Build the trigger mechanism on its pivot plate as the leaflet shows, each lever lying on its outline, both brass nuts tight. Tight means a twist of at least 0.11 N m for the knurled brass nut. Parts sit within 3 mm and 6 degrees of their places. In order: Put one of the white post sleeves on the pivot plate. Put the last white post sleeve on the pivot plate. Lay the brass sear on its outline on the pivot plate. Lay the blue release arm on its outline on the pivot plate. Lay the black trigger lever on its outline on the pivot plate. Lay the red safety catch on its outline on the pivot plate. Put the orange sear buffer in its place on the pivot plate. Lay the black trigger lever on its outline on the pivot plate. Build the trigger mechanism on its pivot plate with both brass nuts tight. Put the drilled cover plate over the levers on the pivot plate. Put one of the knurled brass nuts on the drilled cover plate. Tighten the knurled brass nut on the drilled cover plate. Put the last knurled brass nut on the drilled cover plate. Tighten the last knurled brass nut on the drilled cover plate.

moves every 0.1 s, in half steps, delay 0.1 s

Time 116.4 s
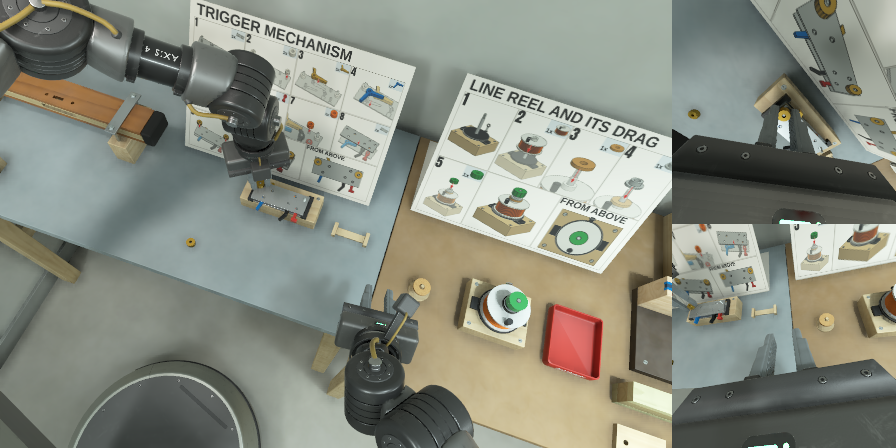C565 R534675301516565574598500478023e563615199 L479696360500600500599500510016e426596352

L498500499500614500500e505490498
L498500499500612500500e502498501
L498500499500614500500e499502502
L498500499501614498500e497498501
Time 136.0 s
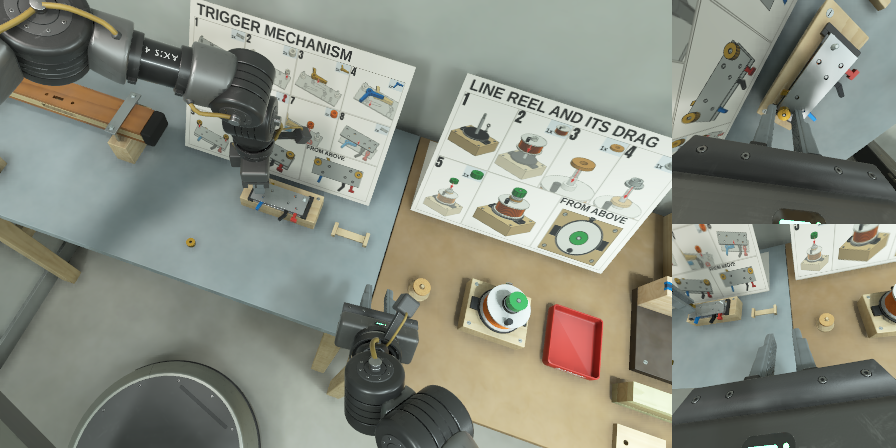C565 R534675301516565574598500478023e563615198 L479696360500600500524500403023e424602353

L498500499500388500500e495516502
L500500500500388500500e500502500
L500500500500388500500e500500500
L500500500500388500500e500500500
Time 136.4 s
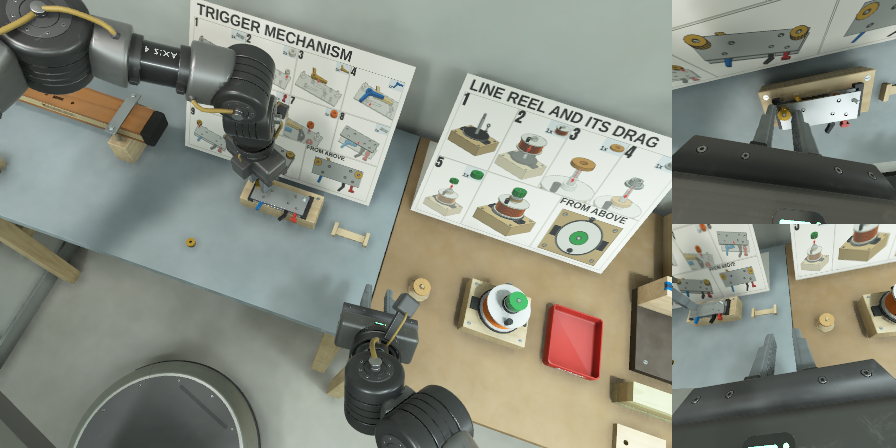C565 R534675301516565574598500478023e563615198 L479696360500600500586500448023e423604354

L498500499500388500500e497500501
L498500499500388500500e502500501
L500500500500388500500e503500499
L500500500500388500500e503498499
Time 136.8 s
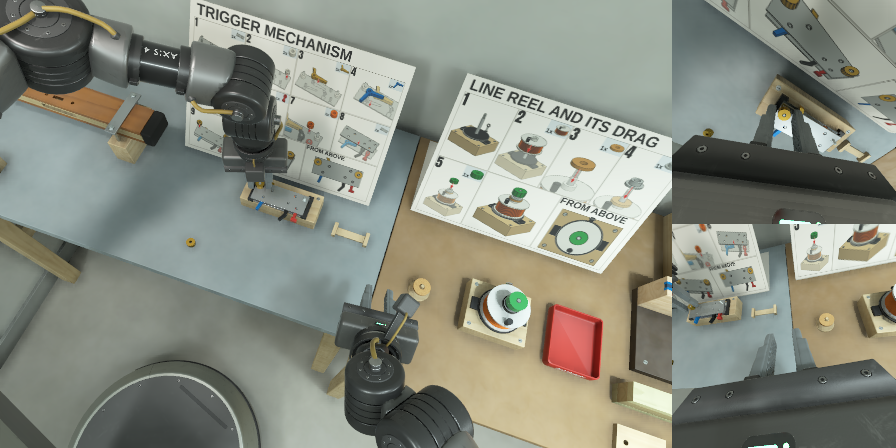C565 R534675301516565574598500478023e563615198 L479696360500600501594500533023e423604354

L500500500498388499500
L500500500498388499500e497502501
L497500501499388502500e502494496
L500498500499388502500e506494496
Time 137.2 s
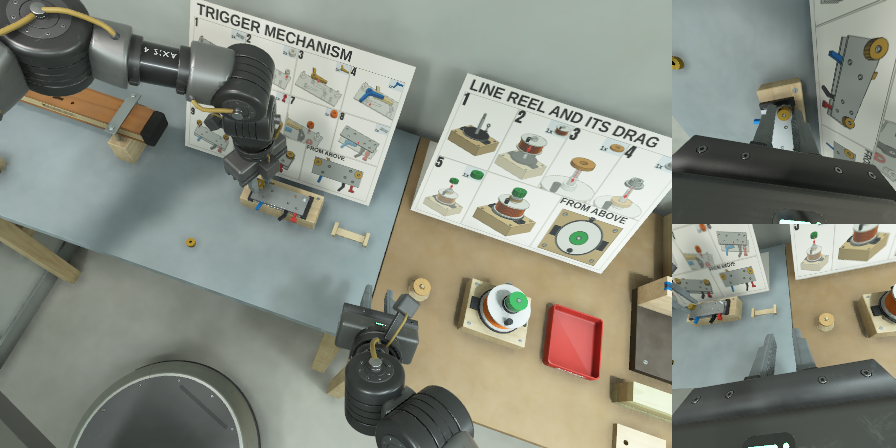C565 R534675301516565574598500478023e563615198 L479696360500600500543500590023e423604354

L501500498500388500500e498500499
L501500498500388500500e496506500
L498500499500388500500e499504502
L497500501500394500489e500492500
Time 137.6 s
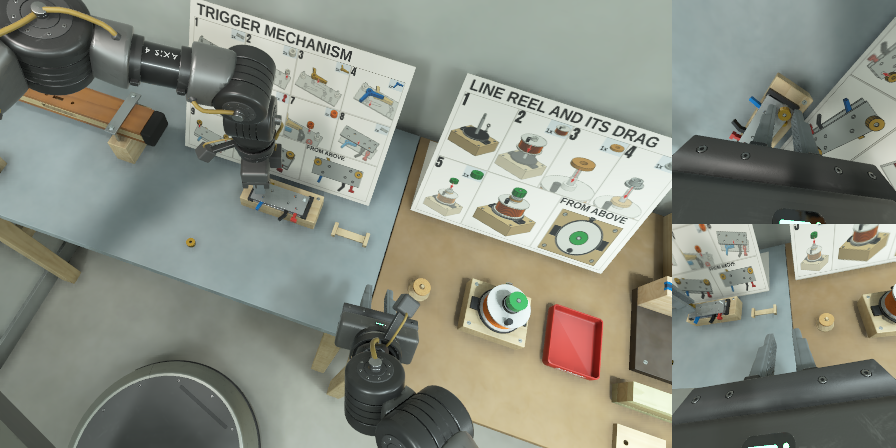C565 R534675301516565574598500478023e563615198 L479696360500600500476500597023e423605354

L500498500500430500500
L500498500500478500500
L501500498498538499500
L500500500500584500500
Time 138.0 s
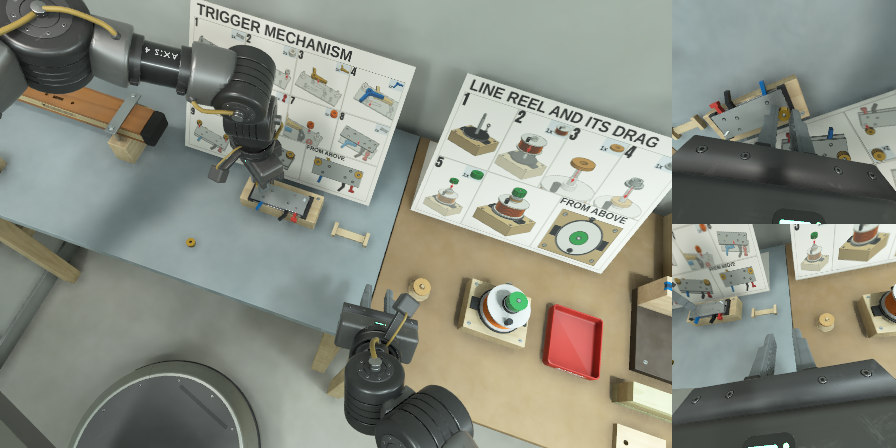C565 R534675300516565574598500478023e563615198 L479696360500600500448500585016e423603354

L500500500500608500500e510472496
L500500500500612500495
L500500500500612500500
L500500500500610500500
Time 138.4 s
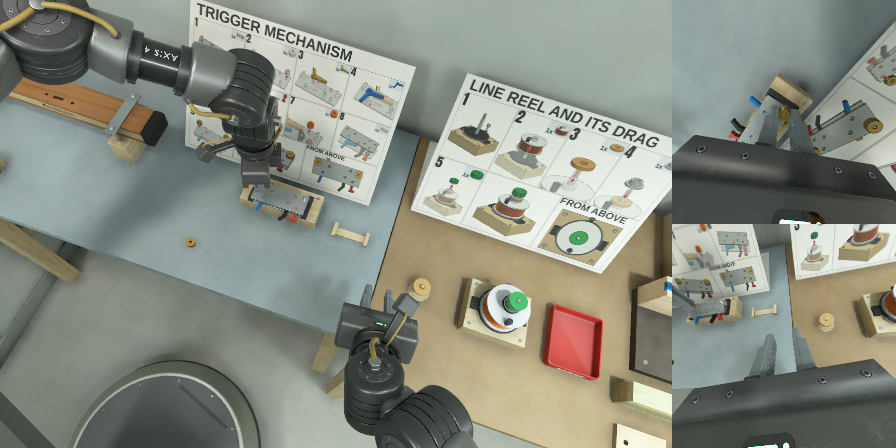C565 R534675301516565574598500478023e563615198 L479696360500600500512500599016e425598353

L500500500500612500500
L500500500500608500500
L500500500500584500500e503494497
L500500500500556500500
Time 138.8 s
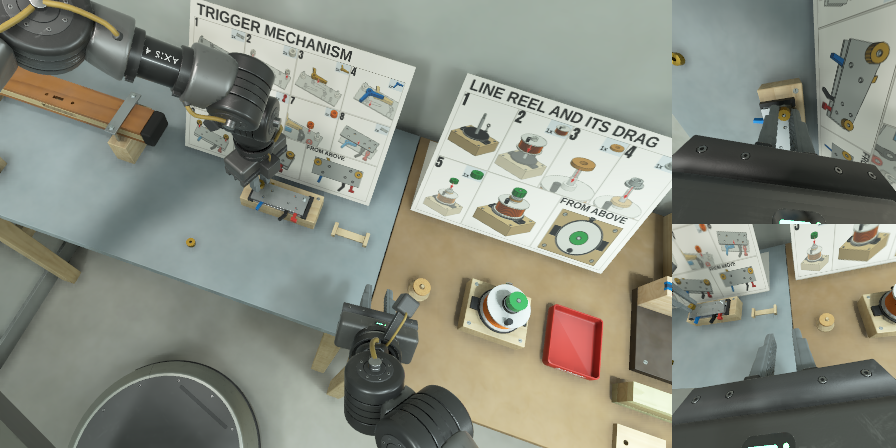C565 R534675301516565575598500478023e563615199 L479696360500600500580500559016e427594351

L498500499501540498500e497504503
L498500499501536498500
L498500499500536500500e499502502
L498500499500542500500
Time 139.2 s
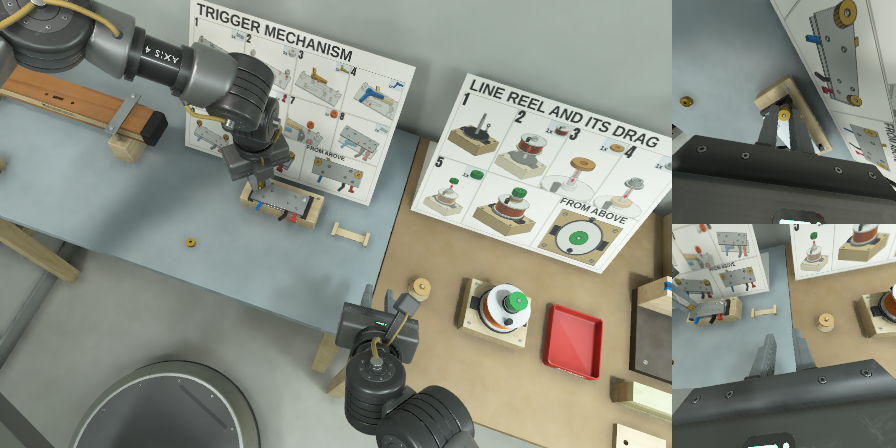C565 R534675301516565574598500478023e563615198 L479696360500600500594500535016e426595352

L500500500500566500500e498506504
L500500500500592500500
L498500499500606500500e503496499
L498500499500612500500e502500501
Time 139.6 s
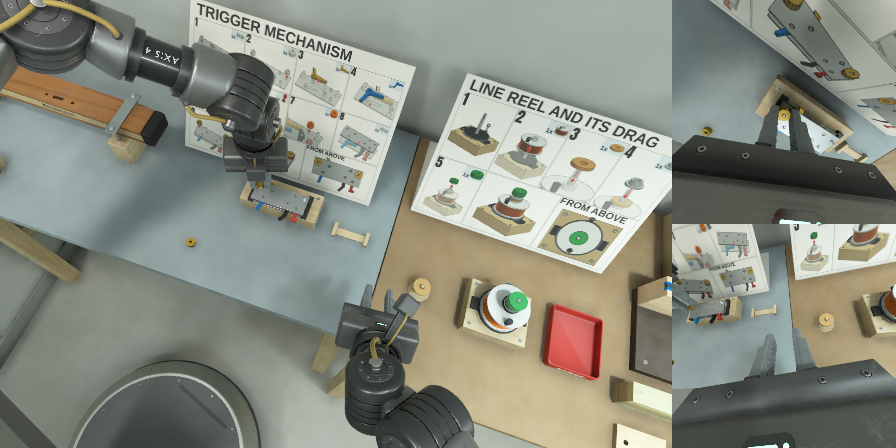C565 R534675301516565575598500478023e563615198 L479696360500600500599500488016e427594351

L498500499500612500500e498504504
L498500499500606500500
L498500499500582500500e503496499
L498500499500556500500
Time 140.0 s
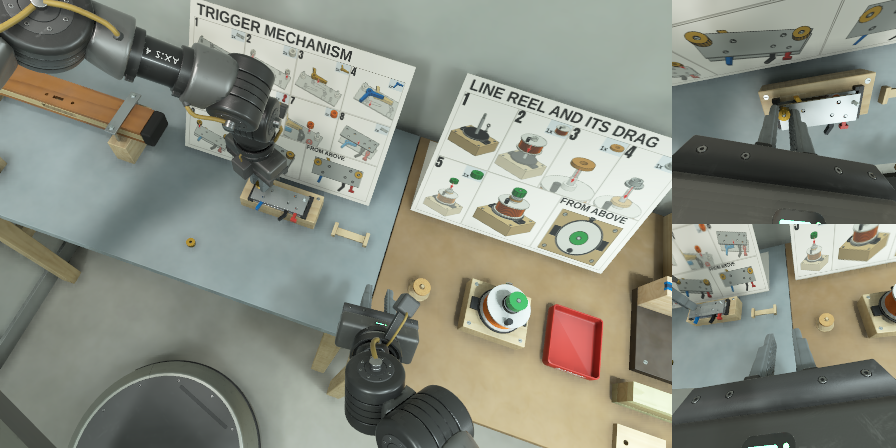C565 R534675301516565574598500478023e563615198 L479696360500600500564500423016e427594351

L498500499500542500500e496510505
L498500499500538500500
L498500499500536500500
L498500499500542500500
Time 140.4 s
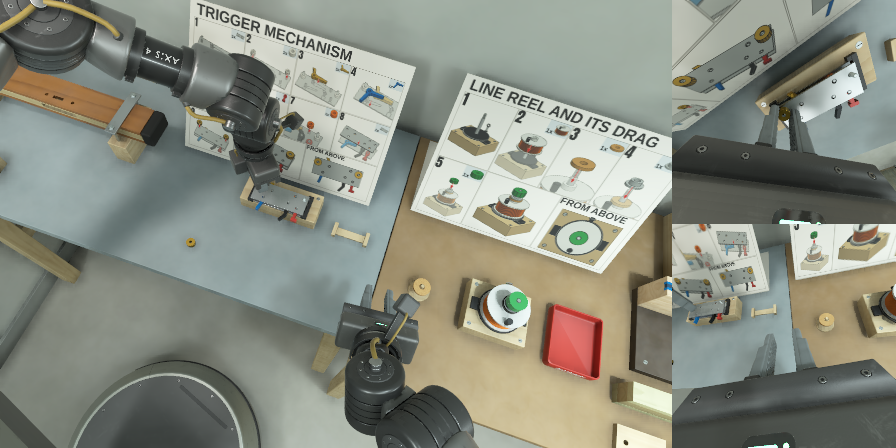C565 R534675301516565574598500478023e563615198 L479696360500600500535500406016e426594352

L498500499500566500500e500500500
L498500499500592500500e498504504
L498500499500608500500e498504504
L498500499500612500500e499504502
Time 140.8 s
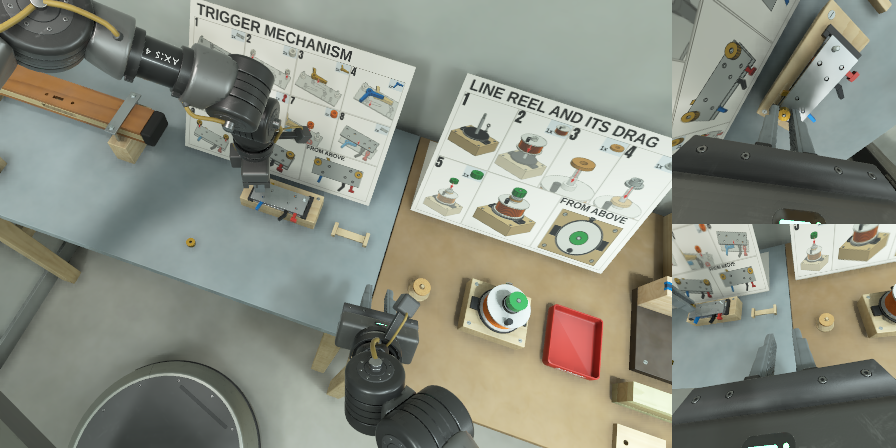C565 R534675301516565574598500478023e563615198 L479696360500600500488500401016e426594352

L498500499500610500500
L498500499500604500500e500500500
L498500499500568500500
hold
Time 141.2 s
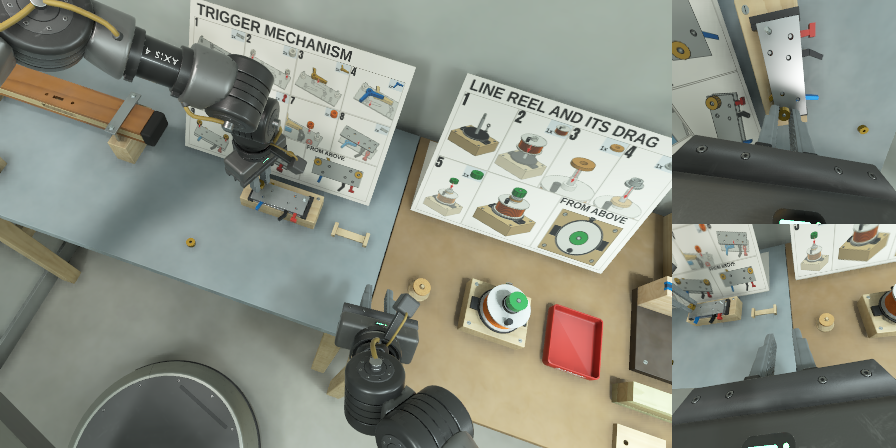C565 R534675300516565574598500478023e563615198 L479696360500600500424500435016e426594352

L500500500500506500500
hold
hold
L500498500500500500514
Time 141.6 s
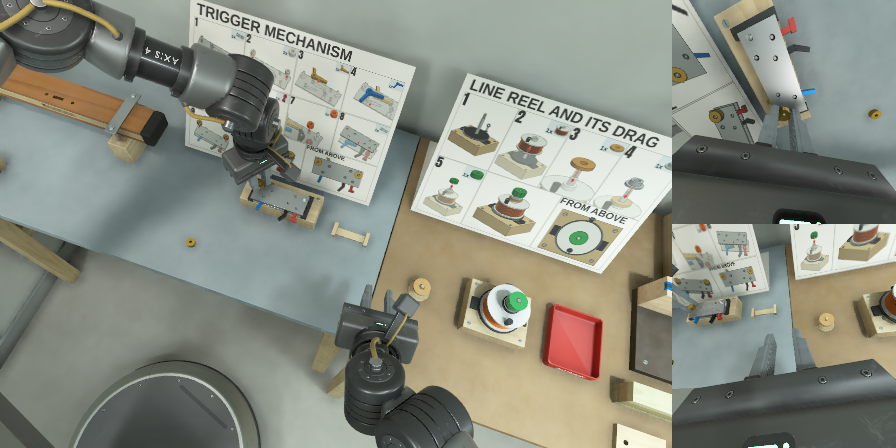C565 R534675301516565574598500478023e563615198 L479696360500600500420500440016e426594352

L500498500500494500507
L500498500500458500500
L498498499500416500500
L498500499500394500500
L499500502500388500500
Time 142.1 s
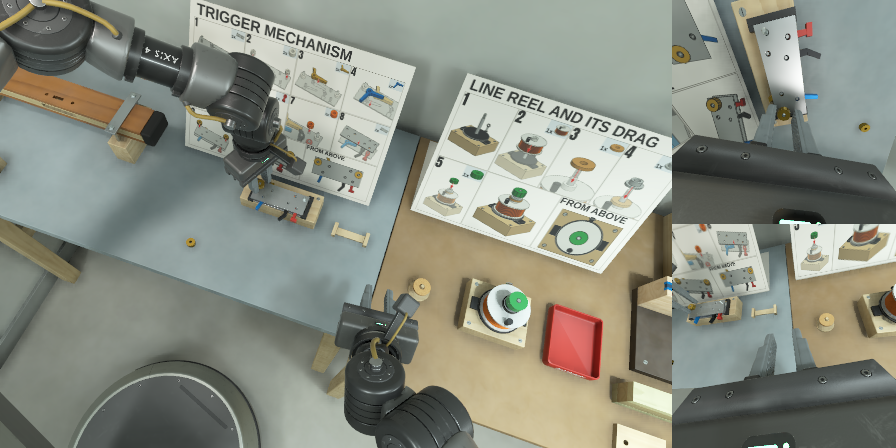C565 R534675301516565574598500478023e563615198 L479696359500600500448500414023e425598353

L499500502500388500500
L500500500500388500500
L500500500500388500500
L500500500499388502500e496518498
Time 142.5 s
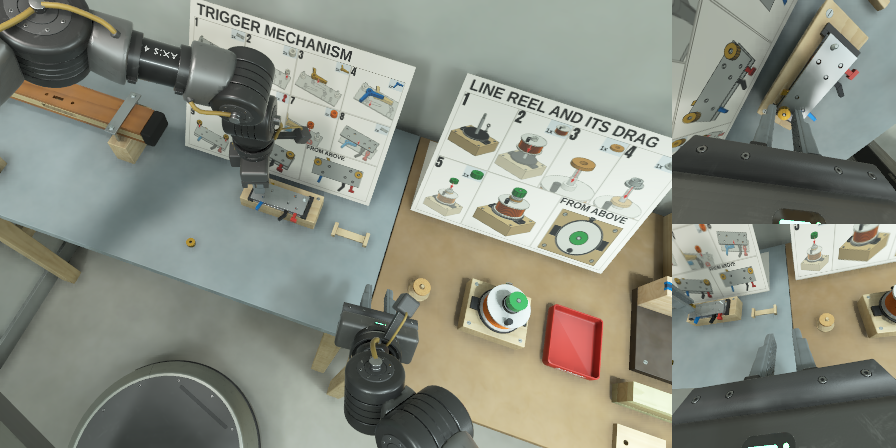C565 R534675301516565574598500478023e563615198 L479696360500600500524500403023e423603354

L500500500500388500500e502508501
L500500500500388500500e500498500
L498500499500388500500e502498501
L498500499500388500500e500500500
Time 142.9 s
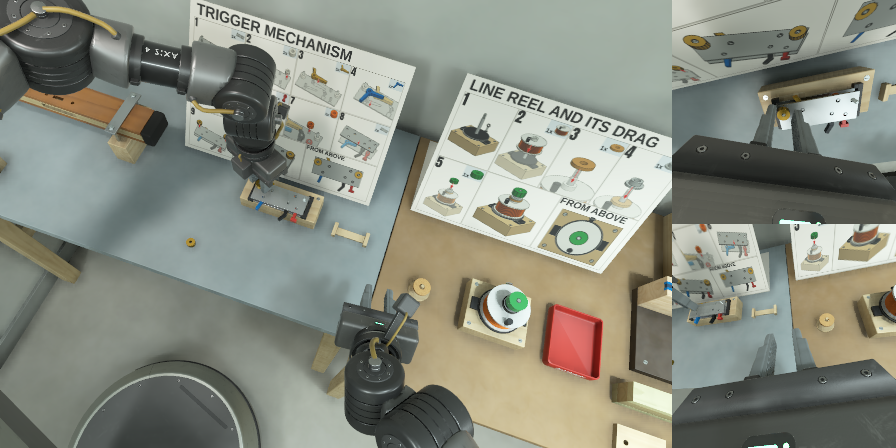C565 R534675301516565575598500478023e563615198 L479696360500600500590500457023e423604354

L498500499500388500500e502498501
L500500500500388500500e498498499
L500500500500388500500e500504500
L500500500500388500500e498502499
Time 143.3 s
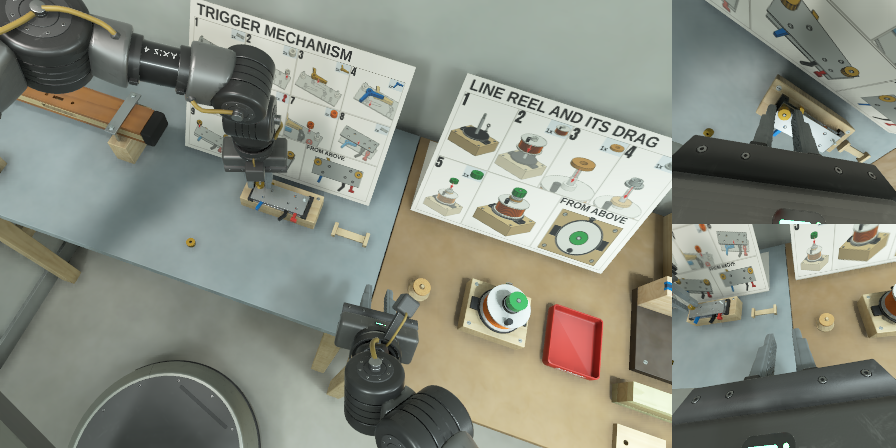C565 R534675301516565574598500478023e563615198 L479696360500600500594500533023e423604354

L499500502500388500500e503496499
L500500500498388499500
L500500500498390499500e497500501
L498500499499388502500e499500497
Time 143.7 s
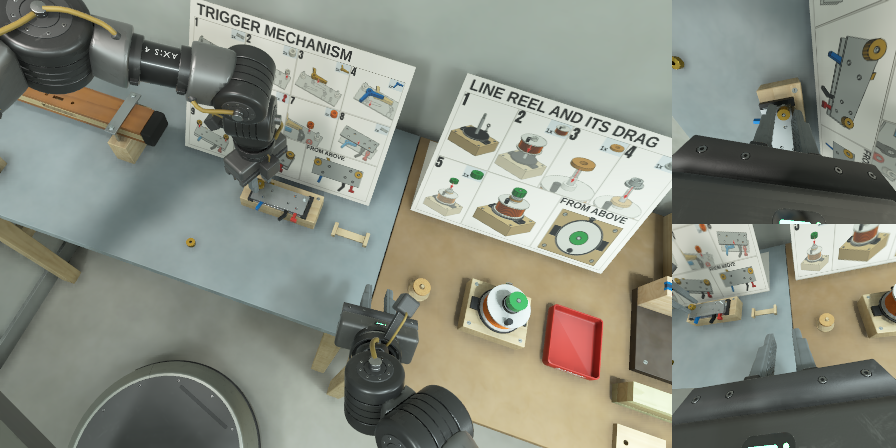C565 R534675301516565574598500478023e563615198 L479696360500600500543500590023e423605354

L500498500499388502500e503498497
L500500500500388500500e500500500
L500500500500388500500e500498500
L498500499500396500489e502496501
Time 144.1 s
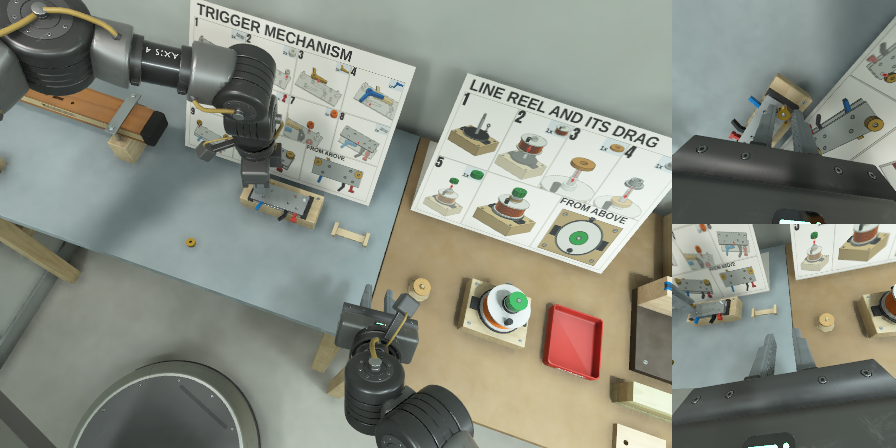C565 R534675301516565575598500478023e563615198 L479696360500600500476500597023e423604354

L498500499500430500500
L500498500500470500500
hold
hold
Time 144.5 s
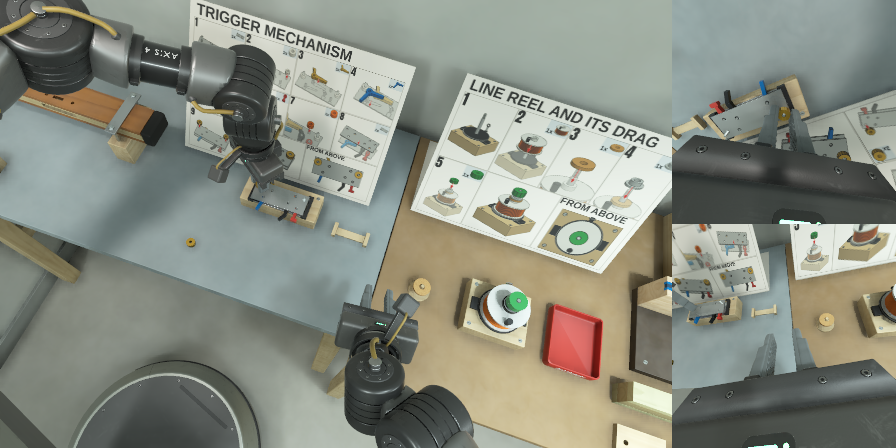C565 R534675301516565574598500478023e563615198 L479696360500600500439500579016e423604353

L498500499500500500495
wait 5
L500500500500542500490
L500500500500584500500
L500500500500608500500
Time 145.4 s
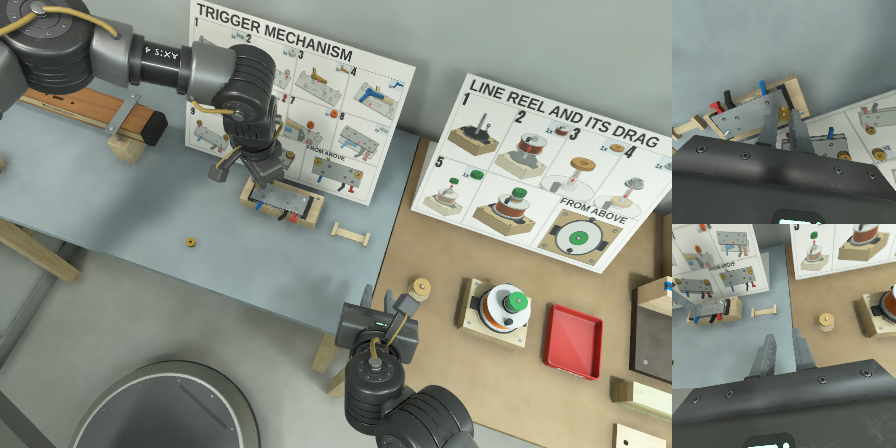C565 R534675301516565574598500478023e563615198 L479696360500600500454500589016e424603353

L500500500500608500500e510472496
L500500500500608500500
L500500500500608500500
L498500499500610500500
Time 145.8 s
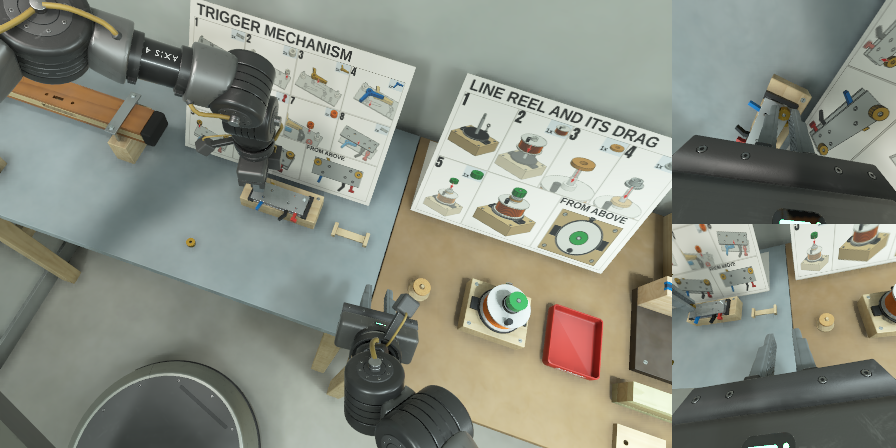C565 R534675301516565574598500478023e563615198 L479696360500600500537500593016e425597352

L498500499500608500500
L498500499500606500500e503490497
L500500500500608500500
L500500500500608500500e503500499
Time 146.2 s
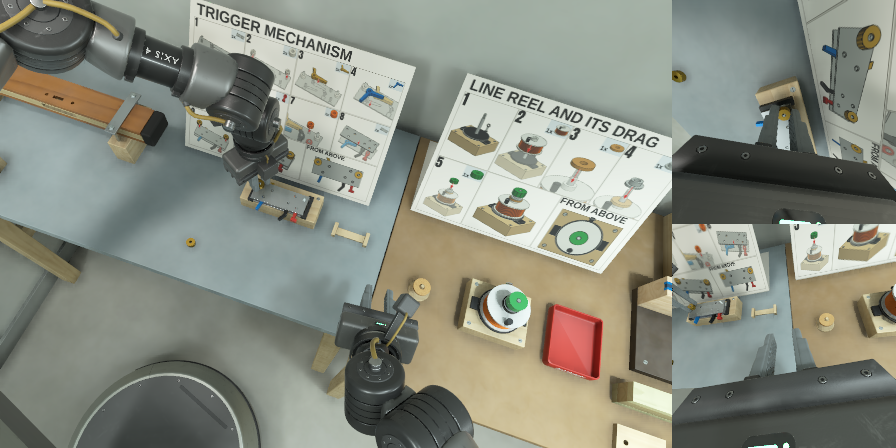C565 R534675301516565574598500478023e563615198 L479696360500600500586500550016e426594352

L500500500500606500500e500504500
L500500500500596500500
L500500500500586500500e499502502
L500500500500574500500
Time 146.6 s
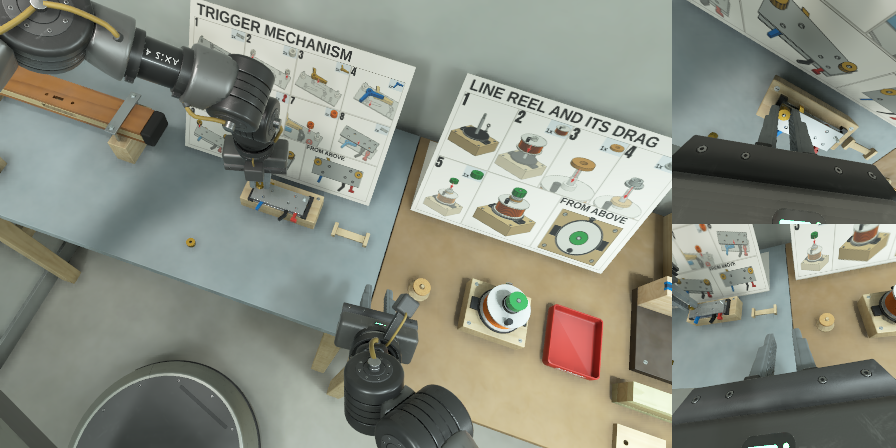C565 R534675301516565575598500479023e563616199 L479696360500600500597500475016e427594351

L500500500500564500500e498506504
L498500499501554498500
L498500499500548500500
L498500499500542500500
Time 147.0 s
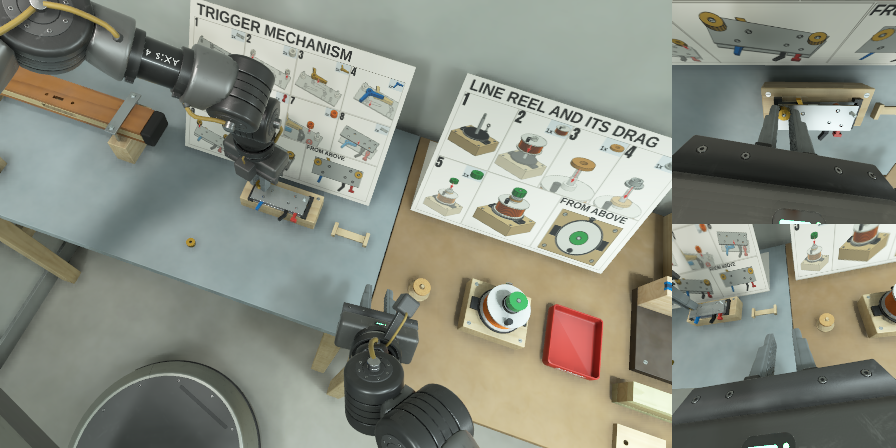C565 R534675301516565574598500478023e563616199 L479696360500600500579500439016e426594352

L500500500500538500500e501504503
L500500500500534500500
L500500500498534499500
L498500499500534500500
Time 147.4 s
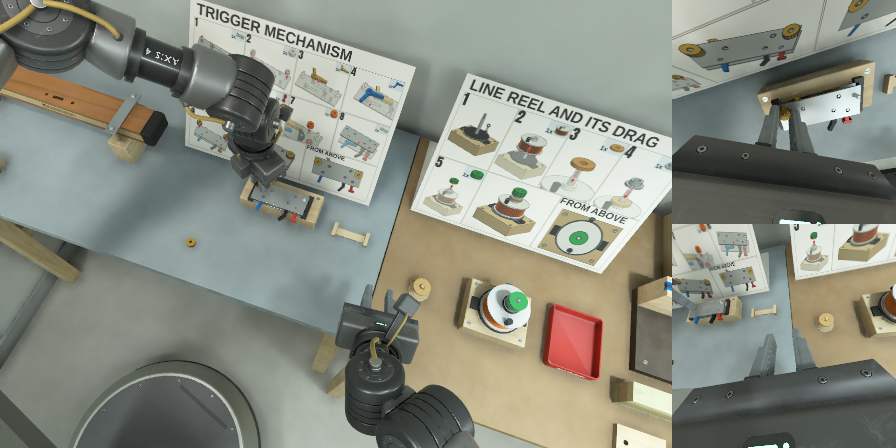C565 R534675301516565574598500478023e563615198 L479696360500600500564500423016e427594351

L498500499500534500500
L498500499500526500500e498502504
L498500499500518500500
L498500499500512500500
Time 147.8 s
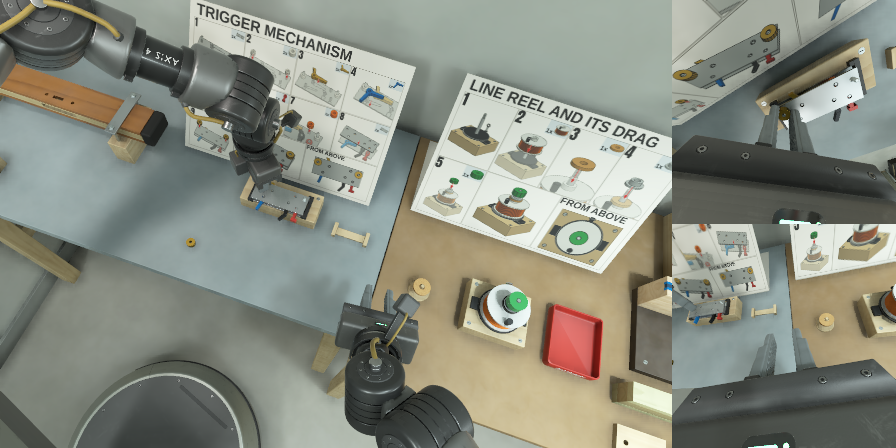C565 R534675301516565574598500478023e563615198 L479696360500600500546500411016e426594352

L498500499500512500500
L498500499500512500500e497506503
L498500499500512500500
L498500499500512500500
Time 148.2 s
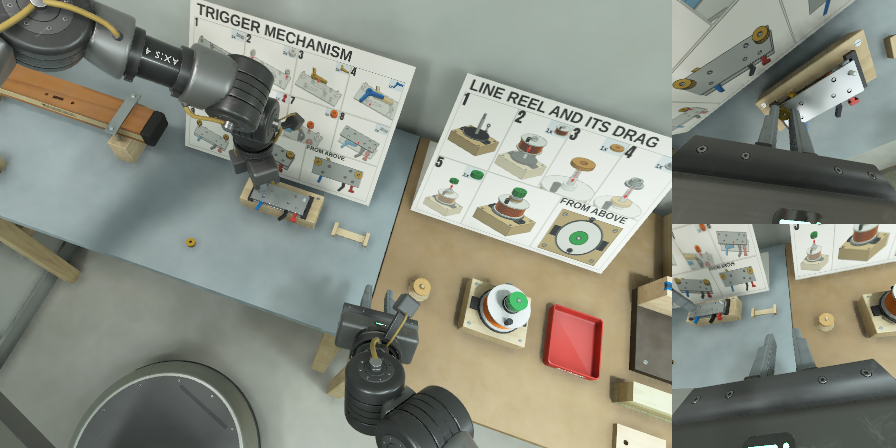C565 R534675301516565574598500478023e563615198 L479696360500600500539500408016e426595352

L498500499500512500500
L498500499500512500500
L500500500500496500500
hold
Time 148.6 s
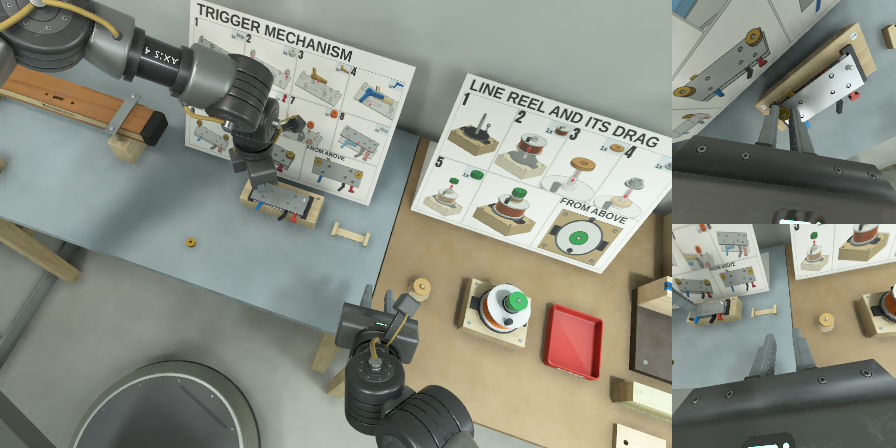C565 R534675301516565575598500478023e563615198 L479696360500600500533500406016e426594352

hold
hold
hold
hold
L498500499500512500500
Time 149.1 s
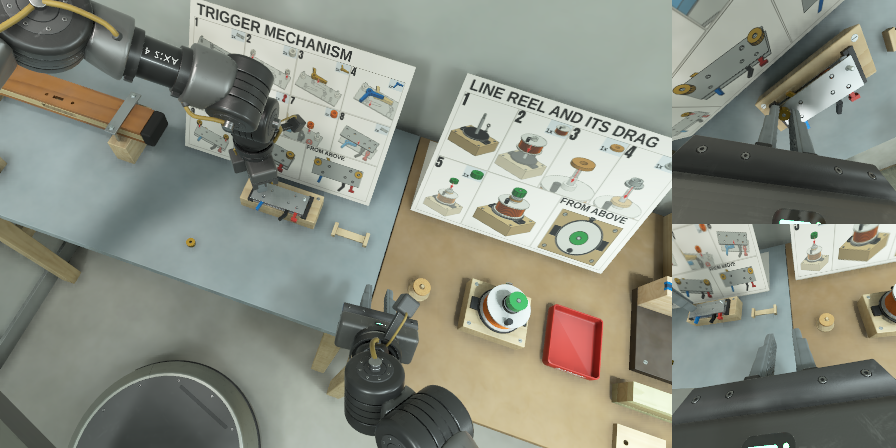C565 R534675301516565574598500478023e563615198 L479696360500600500536500407016e426595352

L498500499500526500500
L500500500500534500500e500504504
L500500500500534500500
L500500500500524500500
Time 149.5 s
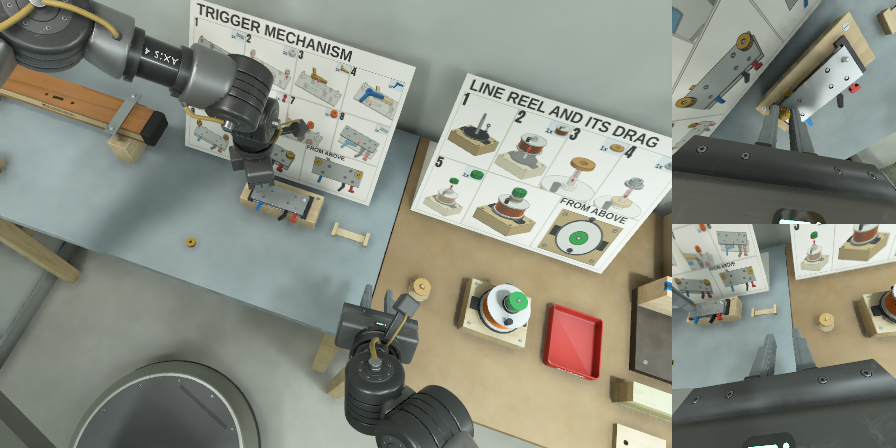C565 R534675301516565574598500478023e563615198 L479696360500600500516500401016e426595352

hold
hold
hold
L499500497500500500514
L499500497500500500508
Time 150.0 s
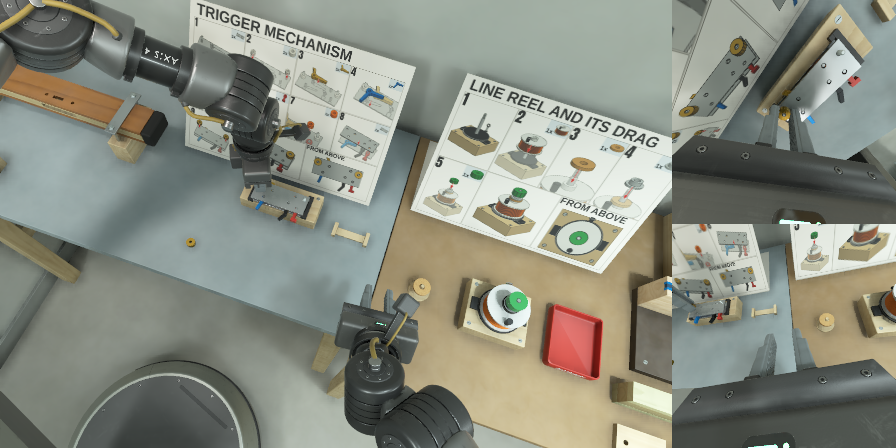C565 R534675301516565574598500478023e563615198 L479696360500600500513500401016e426594352

hold
hold
L499498502
hold
hold
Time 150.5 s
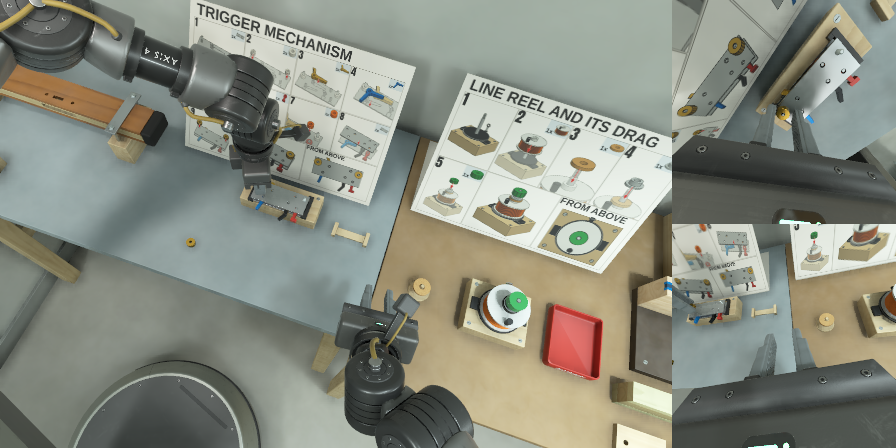C565 R534675301516565574598500478023e563615198 L479696360500600500513500401024e426594352

L500500500
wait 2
L500488500
L498476499500498500500
L493462495500482500500
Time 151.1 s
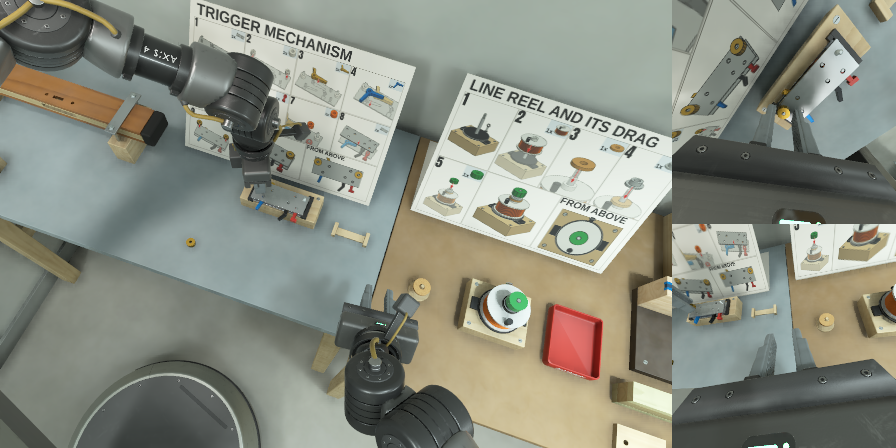C565 R534675301516565574598500478023e563615198 L479693360500600500515500401024e426593352

L487458490500464500500
L481468488498444499500
L476484485497432501507
L472496484499428502500
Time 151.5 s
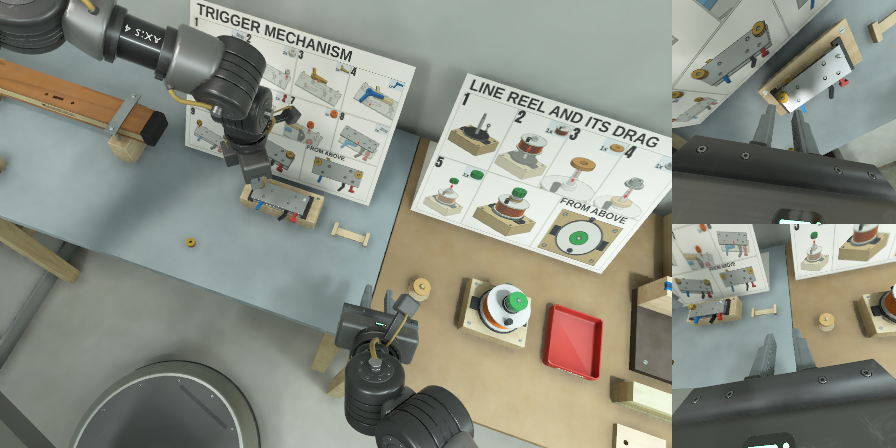C565 R534675300516565575598500478023e563615198 L476688357501600500547500412026e421590356

L473502482499426502500
L472504479500426500500
L472506479500426500500
L470508479500426500500
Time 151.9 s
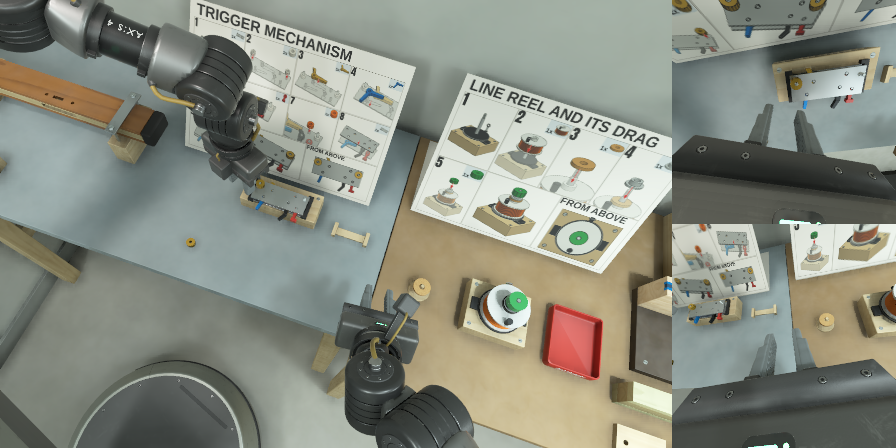C565 R534675301516565574598500478023e563615198 L470688353500600500585500447031e415594360

L470510479499426502500
L470510479499426502500e481508509
L471510477500426500500e483500510
L471510477500426500500e483504510
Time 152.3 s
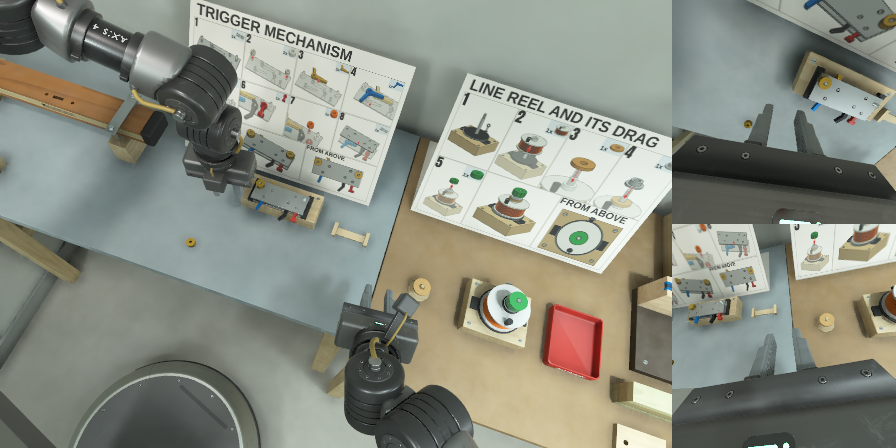C565 R534675301516565574598500478023e563615198 L464690349500600500600500496031e410596362

L470512474498426499500e476518511
L470512474498426499500e483516510
L470514474499424502500e487506505
L470514472499424502500e490504504
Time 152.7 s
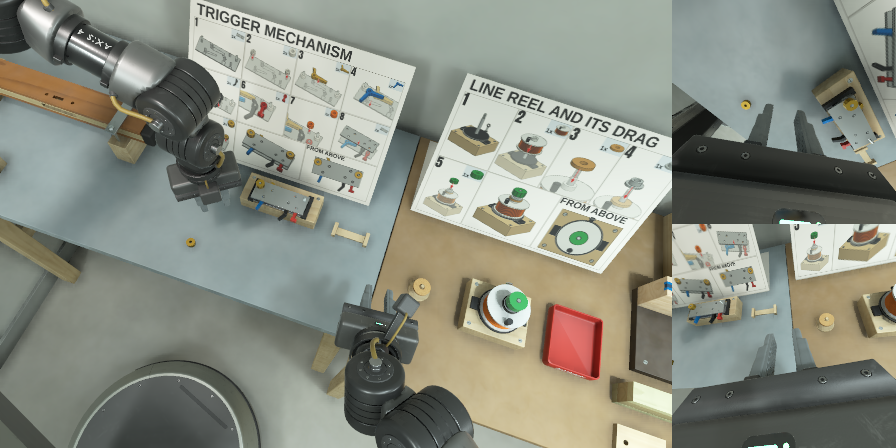C565 R534675301516565574598500478023e563615198 L458693344500600500589500546031e407599364

L472512473500426500500
L471514470500426500500
L473516471500424500500e492512503
L473518471497424501500e497504501
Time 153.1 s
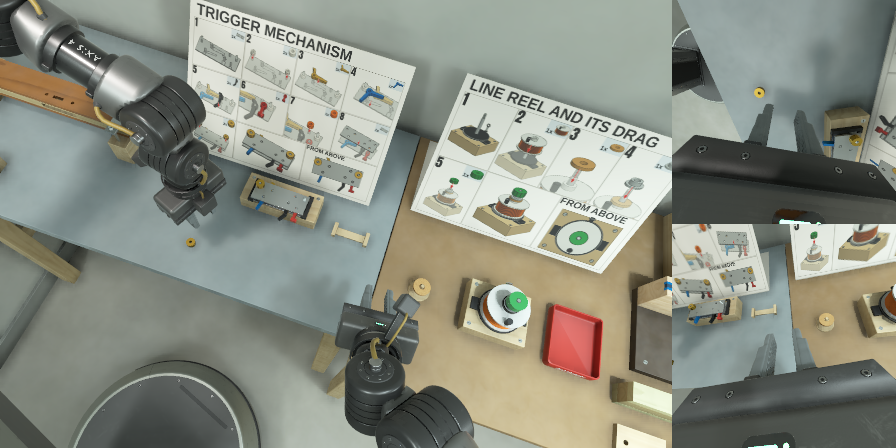C565 R534675301516565574598500478023e563615198 L452696338501600501548499588031e404602365

L475516472499426502500e495506502
L476518470499432502500
L479520474500440500500
L485520483500456500500
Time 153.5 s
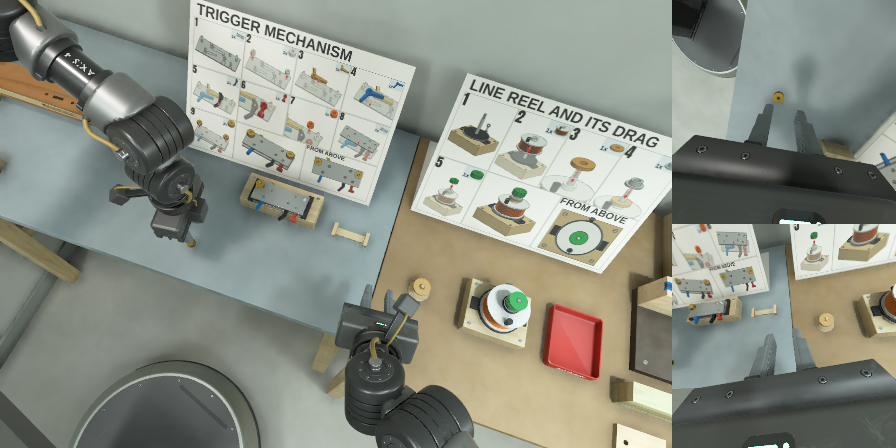C565 R534675300516565575598500478023e563615198 L448700333500600500508500600031e404605365

L492518492500476500500
L497516497500490500500
L499514497
L500510500
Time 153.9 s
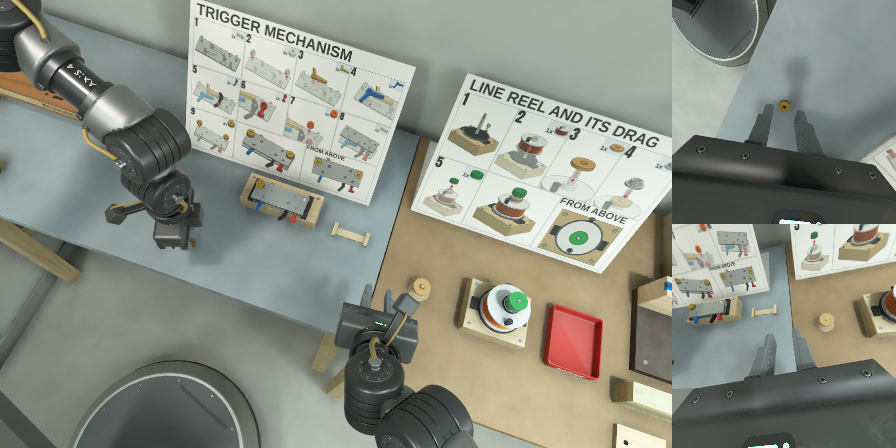C565 R534675301516565574598500478023e563615198 L447703331500600500497500600031e403609365

L500506500
L500504500
hold
hold
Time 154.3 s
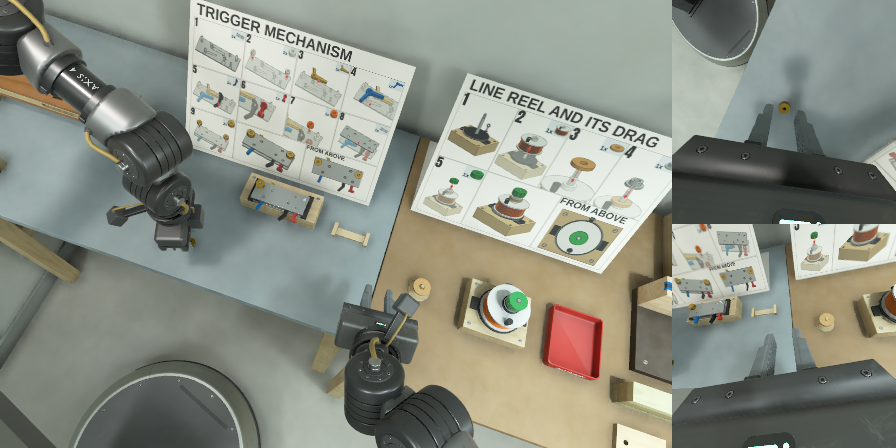C565 R534675301516565574598500478023e563615198 L447704332500600500497500600031e403609364

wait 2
L498504499
L498510499
L498518499
L500522500
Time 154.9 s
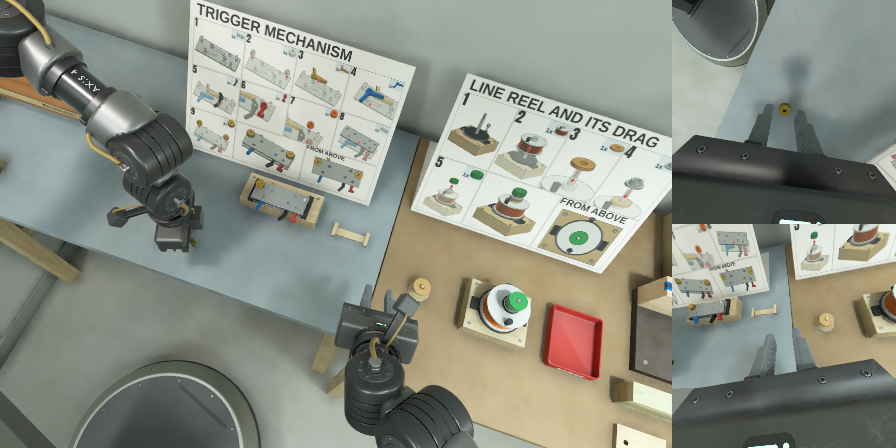C565 R534675301516565574598500478023e563615198 L447707331500600500497500600031e403611364

L499520502
L499514502
hold
hold
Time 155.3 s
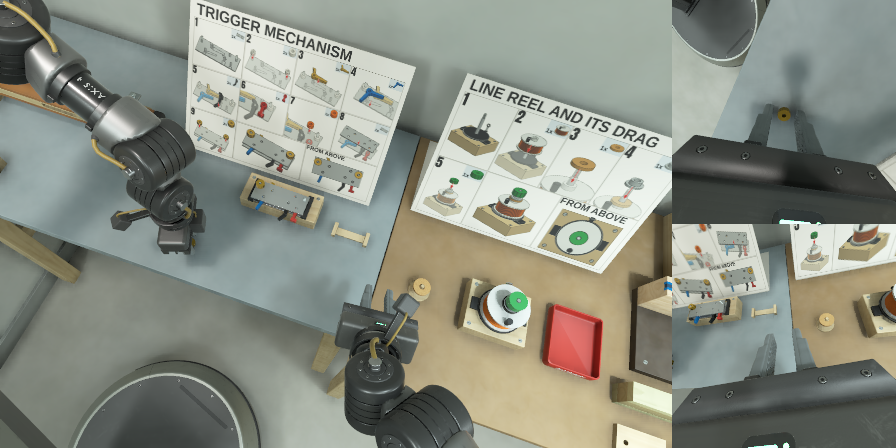C565 R534675301516565574598500478023e563615198 L447709332500600500497500600031e403613364

hold
L500500500500500500469
hold
hold
hold
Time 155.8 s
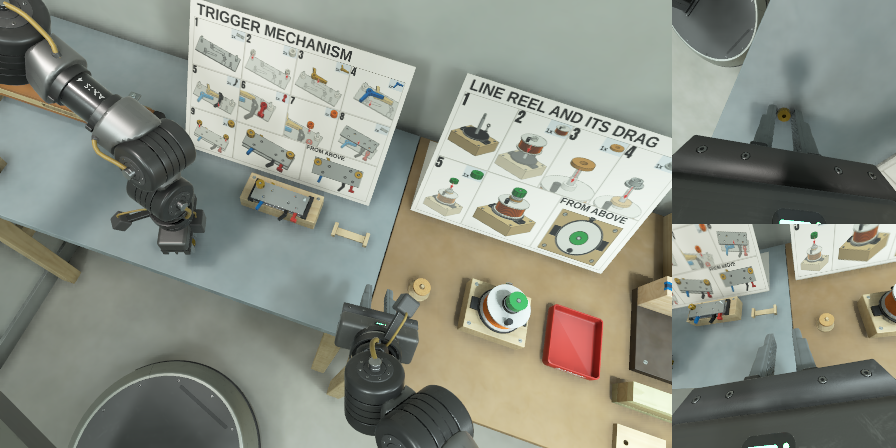C565 R534675301516565574598500478023e563615198 L447709332500600500497500600016e403613364

hold
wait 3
L500488500
L502474501
L518456508
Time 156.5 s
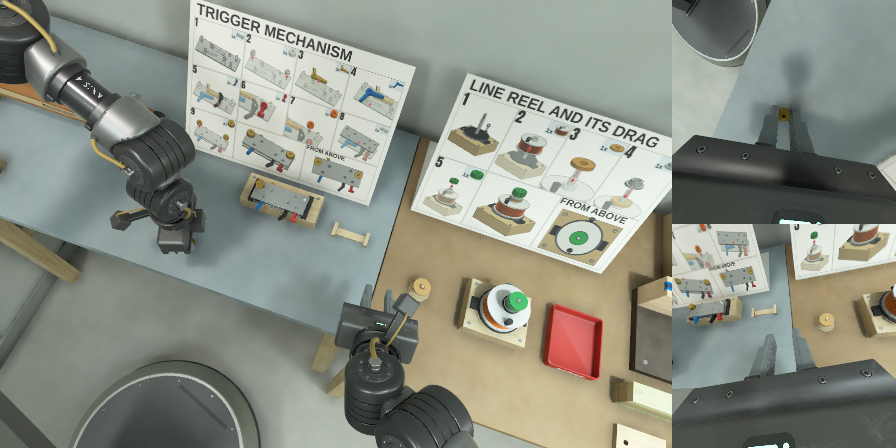C565 R534675301516565574598500478023e563615198 L447706332500600500497500600016e403612364

L539446514
L568446524e540454487
L586454532e552458479
L597464537e560466471
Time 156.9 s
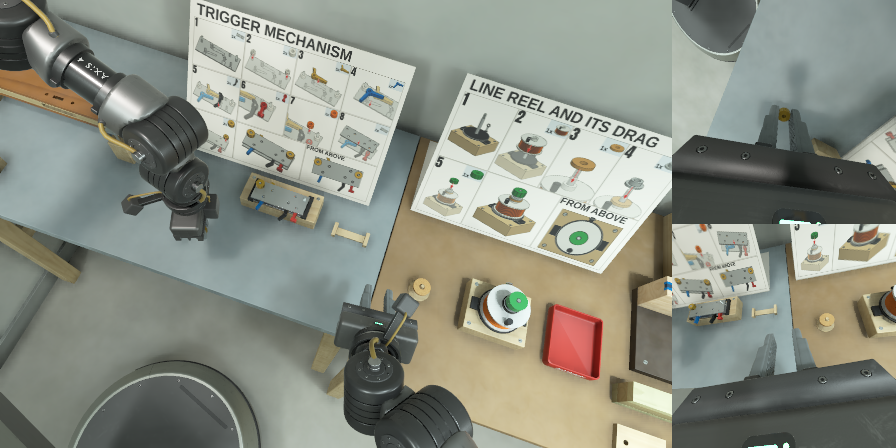C565 R534675301516565574598500478023e563615198 L459697336500600500497500600016e410603362

L599470538e569466464
L599474538e573460455
L599476538e576472449
L601478538e576486439
